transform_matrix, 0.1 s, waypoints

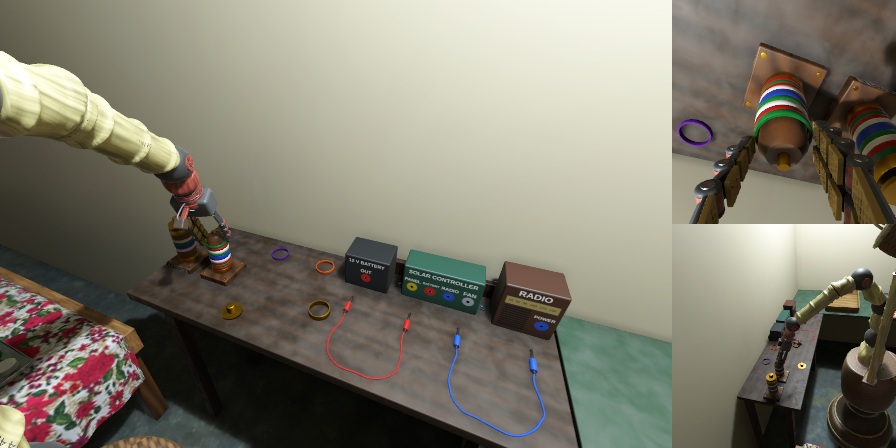R 466 450 140, 26 26 -93, -69 72 0, 58. Camera 197 -313 630, 60 60 -53, 70 -71 -1
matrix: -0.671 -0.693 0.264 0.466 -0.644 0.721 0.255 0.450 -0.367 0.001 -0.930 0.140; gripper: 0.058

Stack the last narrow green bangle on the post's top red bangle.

matrix: -0.672 -0.693 0.259 0.466 -0.645 0.721 0.254 0.450 -0.363 0.003 -0.932 0.140; gripper: 0.076
